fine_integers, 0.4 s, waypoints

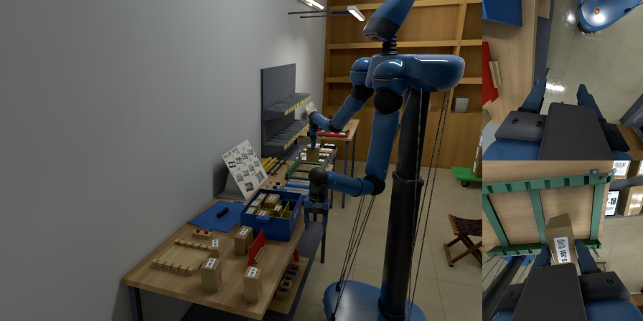R 263 -778 1021, 0 -1 -100, -19 -98 1, 50. L 374 394 994, 0 0 -100, -97 25 0, 62. Base. Camera 548 1733 1700, 9 -95 -30, -100 -9 -2
26283,-77823,102060,31222,-2932,8,5005,37424,39421,99391,-19178,24863,11,6196,0,0,0

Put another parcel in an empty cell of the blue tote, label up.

27454,-74368,109507,31158,-2107,57,4703,37415,39457,99373,-19178,24865,1,6196,0,11,1
